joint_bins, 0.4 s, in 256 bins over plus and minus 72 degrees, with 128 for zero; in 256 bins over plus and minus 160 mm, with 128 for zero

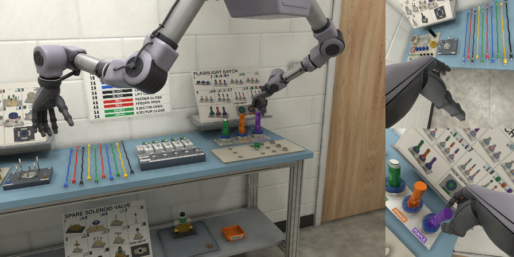R joints -32 41 88 12 -24 42, 291 -551 1007, -1 0 -100, 94 -35 0, 22, tips 15 21 124, 23 72 125, 5 43 74, -11 40 66, -27 38 59. L joints 18 27 85 27 -87 3, 492 451 1140, -37 -5 -93, -93 -7 37, 96, tips 15 12 123, 26 -105 124, 5 -106 125, -16 -106 122, -40 -102 103. Torso joints 780. Base. Camera -441 945 1402, 60 -75 -28, -79 -61 -3

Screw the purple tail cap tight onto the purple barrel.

130 143 127 218 129 21 58 128 128 128 128 128 128 128 128 128 128 128 128 128 128 128 128 128 128 128 128 128 255 128 128 128 128 128 128 128 128 128 128 128 128 128 128 128 128 128 128 128
